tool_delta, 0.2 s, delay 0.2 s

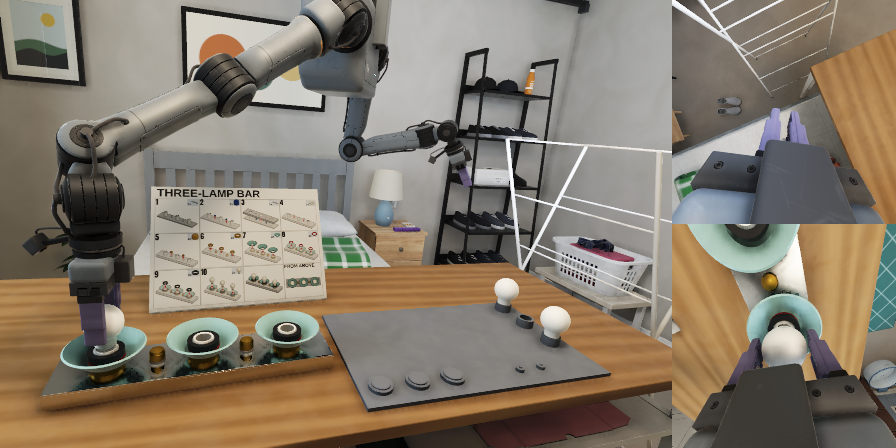R -348 339 547, -1 100 0, 24 0 -97, 64. L 507 176 1414, 49 87 1, -28 17 -94, 14. Base. Camera 446, 2 26 97, 100 -8 0

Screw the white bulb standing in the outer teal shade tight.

R500500500500500500489 B500500500
